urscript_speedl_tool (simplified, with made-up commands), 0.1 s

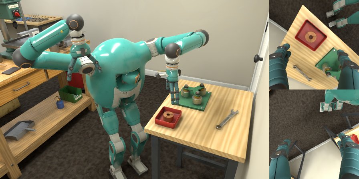R -256 431 916, 0 100 0, 86 0 52, 126, tips 0 -75 146, 12 74 147, -12 74 147. L 158 588 954, 0 100 1, -12 -1 99, 126, tips 0 73 146, 12 -73 147, -12 -73 147. Base. Camera 1591, -3 50 87, 100 5 0

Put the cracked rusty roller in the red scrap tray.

right: speedl(in_tool([0.000, 0.000, 0.000, 0.00, 0.00, 0.00]), a=5)
right: rq_move(0)
right: set_thumb([0.000, 0.000, 0.000])
right: set_index([0.000, 0.000, 0.000])
right: set_middle([0.000, 0.000, 0.000])
left: speedl(in_tool([-0.074, 0.066, -0.095, -0.02, 0.04, 0.00]), a=5)
left: rq_move(0)
left: set_thumb([0.000, 0.000, 0.000])
left: set_index([0.000, 0.000, 0.000])
left: set_middle([0.000, 0.000, 0.000])
set_base([0.000, 0.000, 0.00])
